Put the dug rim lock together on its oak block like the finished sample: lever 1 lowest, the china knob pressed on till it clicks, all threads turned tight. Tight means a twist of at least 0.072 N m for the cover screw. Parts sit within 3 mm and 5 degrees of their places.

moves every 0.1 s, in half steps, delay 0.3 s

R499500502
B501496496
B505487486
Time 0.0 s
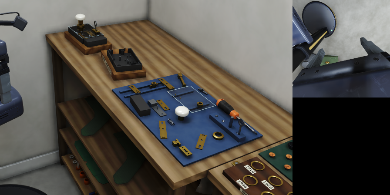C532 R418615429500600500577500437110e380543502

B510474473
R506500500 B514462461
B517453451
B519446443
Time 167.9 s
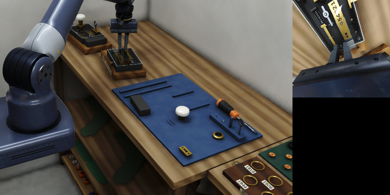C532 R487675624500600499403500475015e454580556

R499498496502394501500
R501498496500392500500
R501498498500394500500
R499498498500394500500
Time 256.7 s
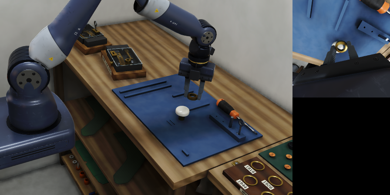C532 R548668522500600499595500468035e481564503

R417500604502506501500
R417498604500506500500
R417498603500506500500
R417498604501506502500
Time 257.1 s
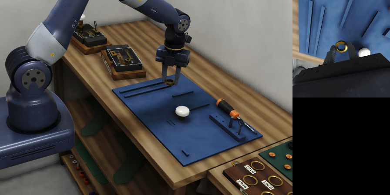C532 R530668545500600499593500463035e472559513

R417498604501506502500
R420500601502506501500
R420500599502506501500
R432502586502506501500
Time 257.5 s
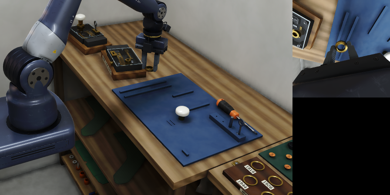C532 R513668569500600499591500459035e463559523

R445508568500504500500
R466512543
R485512519
R495508503
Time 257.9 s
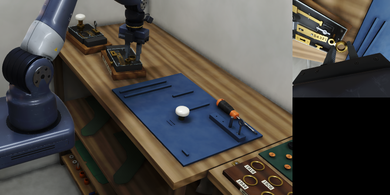C532 R497669590500600499589500455035e457561534

hold
R501498498
hold
hold
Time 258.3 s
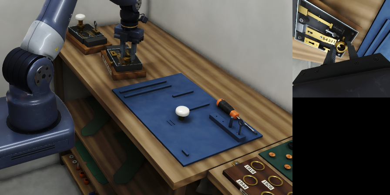C532 R493671594500600499589500455035e455563538

R501498498502502501500
hold
R499500498500500500500
hold
hold
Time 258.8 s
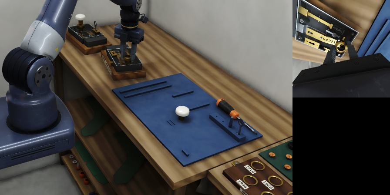C532 R494671595500600500589500454035e455563538

hold
hold
R501498496
R502498494
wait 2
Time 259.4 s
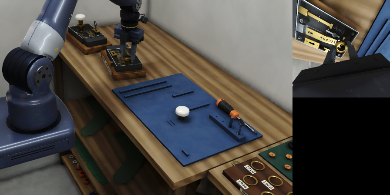C532 R493671595500600499589500454035e455563538

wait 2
R501500498
R501504498
R499504496
R499504496
R501504498
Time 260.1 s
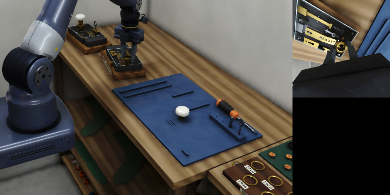C532 R494672594500600499589500454035e456563538

R501498498
hold
hold
hold
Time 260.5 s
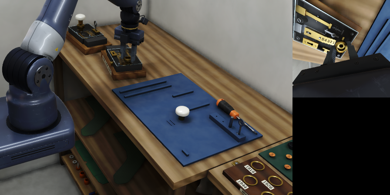C532 R494672594500600499589500454035e456564538

R499498498
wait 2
R501496498
R501494498499500502500
R499494498
hold
R499500498
R501502498
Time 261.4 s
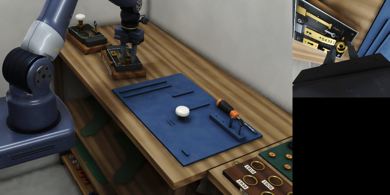C532 R494672594499600499589500454035e456564538

R501504498
R501504498
R499506498
R501498498
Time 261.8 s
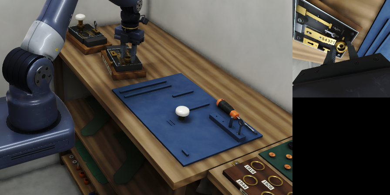C532 R494672594499600499589501454035e456564538

hold
hold
R499498498
hold
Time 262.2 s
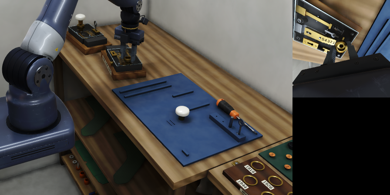C532 R494672594499600499589500454035e456564538

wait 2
R499500498498500499500
hold
R499500496
hold
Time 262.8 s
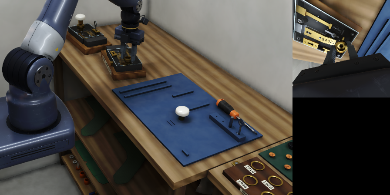C532 R494672594499600499589500454035e456564538

R501502496
hold
R502502499
hold
hold
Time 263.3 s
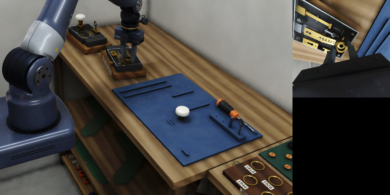C532 R494672594499600498589500454035e456564539

R498498499
hold
hold
R499496498
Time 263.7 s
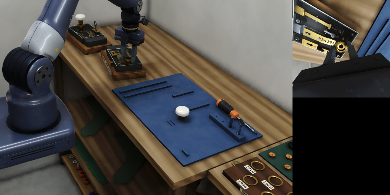C532 R494673594499600498589500454035e456565539

R497498495
R499500496
hold
R501504498
R501508498
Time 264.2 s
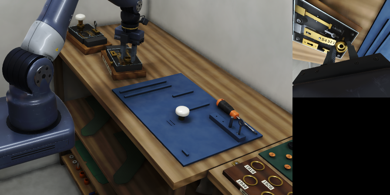C532 R494673594499600498589500454035e456564539

R499508498
R499504498
hold
hold
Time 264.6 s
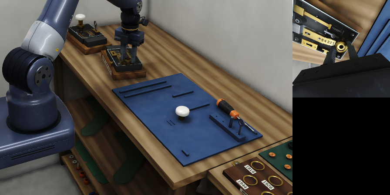C532 R494674594499600498589500454035e457565539

R501498498500500500510
R501498498500500500506
hold
hold
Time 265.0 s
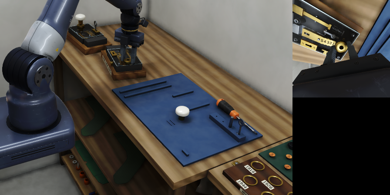C532 R494675594499600498589500454035e457565540

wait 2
R499488498
R501476496
R507470487500502500500
R521470476500504500477
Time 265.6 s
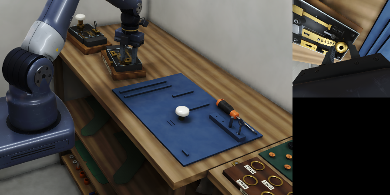C532 R494675594499600498589500454041e457565540

R543480453502508501500
R563492432502512501500
R580500413500514500500
R589500405500516500500
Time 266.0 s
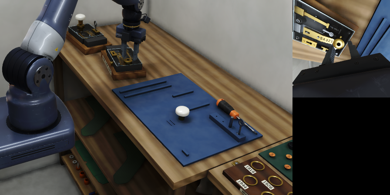C532 R496669592499600498588500453040e456563537

R591498404501516498500
R592498402501518498500
R592498402500518500500
R592498402498516499500
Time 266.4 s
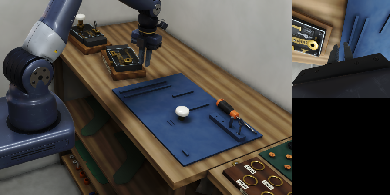C532 R512669575498600499583501444018e464561528

R594500402499516498500
R591500406501518498500
R592498402501518498500
R592500402500516500500
